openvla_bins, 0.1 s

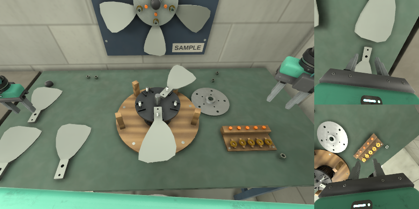R 370 -11 432, -1 64 76, 81 45 -37, 40. L -549 22 596, 0 65 76, -100 7 -6, 52. Base. Head 3 50. Camera 531, 0 -64 -77

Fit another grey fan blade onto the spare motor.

128 128 128 128 128 128 92 127 134 132 128 129 129 120 128 128 128 128 128
